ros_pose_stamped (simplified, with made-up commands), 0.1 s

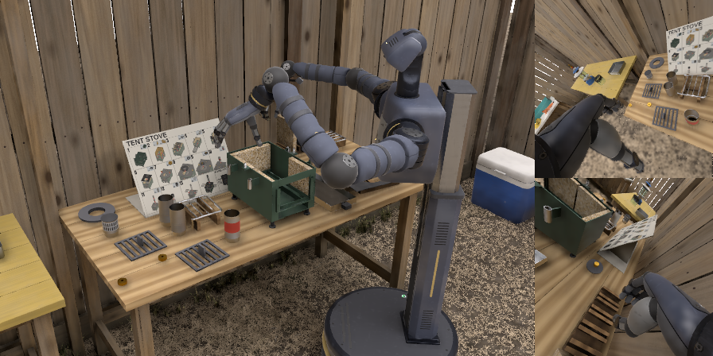R 523 -570 931, -1 0 -100, 76 65 0, 30, tips 15 24 124, 21 69 125, 4 69 125, -12 70 122, -27 72 110. L 566 273 1174, 0 0 -100, -100 0 0, 96, tips 15 12 123, 21 -106 124, 4 -106 125, -13 -107 122, -28 -104 102. Base. Camera 383 1766 1836, 6 -89 -46, -100 -7 1
right_pose: {position: {x: 0.5227, y: -0.5698, z: 0.9305}, orientation: {x: -0.419, y: -0.908, z: 0.000, w: 0.004}}
right_gripper: {position: 0.0303}
right_thumb: {thumb_x: 0.0151, thumb_y: 0.0239, thumb_z: 0.1239}
right_index: {index_x: 0.0207, index_y: 0.0694, index_z: 0.1253}
right_middle: {middle_x: 0.0041, middle_y: 0.0691, middle_z: 0.1246}
right_ring: {ring_x: -0.0125, ring_y: 0.0704, ring_z: 0.1219}
right_little: {little_x: -0.0274, little_y: 0.0719, little_z: 0.1096}
left_pose: {position: {x: 0.5664, y: 0.2731, z: 1.1739}, orientation: {x: 0.707, y: -0.707, z: 0.000, w: 0.001}}
left_gripper: {position: 0.0960}
left_thumb: {thumb_x: 0.0151, thumb_y: 0.0120, thumb_z: 0.1231}
left_index: {index_x: 0.0211, index_y: -0.1057, index_z: 0.1242}
left_middle: {middle_x: 0.0040, middle_y: -0.1062, middle_z: 0.1253}
left_ring: {ring_x: -0.0125, ring_y: -0.1069, ring_z: 0.1215}
left_little: {little_x: -0.0281, little_y: -0.1044, little_z: 0.1022}
base: {forward: 0.0000, left: 0.0000, turn_left: 0.000}

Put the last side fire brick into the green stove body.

right_pose: {position: {x: 0.4891, y: -0.6117, z: 0.9256}, orientation: {x: -0.423, y: -0.906, z: -0.001, w: 0.002}}
right_gripper: {position: 0.0300}
right_thumb: {thumb_x: 0.0152, thumb_y: 0.0237, thumb_z: 0.1239}
right_index: {index_x: 0.0206, index_y: 0.0694, index_z: 0.1252}
right_middle: {middle_x: 0.0042, middle_y: 0.0691, middle_z: 0.1246}
right_ring: {ring_x: -0.0124, ring_y: 0.0705, ring_z: 0.1219}
right_little: {little_x: -0.0269, little_y: 0.0713, little_z: 0.1096}
left_pose: {position: {x: 0.5663, y: 0.2733, z: 1.1739}, orientation: {x: 0.707, y: -0.707, z: 0.000, w: 0.000}}
